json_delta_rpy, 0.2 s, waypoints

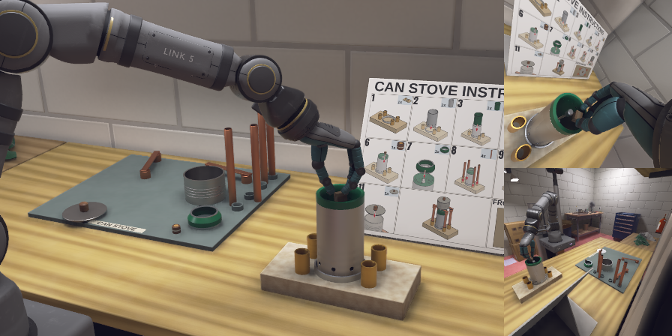R 444 -374 185, 4 -8 -100, 53 -84 9, 12, tips 12 25 105, 18 54 106, 3 44 105. Base. Camera -420 -670 573, 83 43 -36, 44 -90 -5

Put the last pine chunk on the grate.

{"arm": {"position": {"x": 4.3, "y": 18.8, "z": 19.1}, "rotation": {"roll": 0.5, "pitch": 0.0, "yaw": 5.0}, "grip": 0.26, "thumb": {"thumb_x": 0.0, "thumb_y": -3.0, "thumb_z": -0.5}, "index": {"index_x": 0.0, "index_y": 1.6, "index_z": -1.0}, "middle": {"middle_x": 0.0, "middle_y": 9.5, "middle_z": 0.0}}}
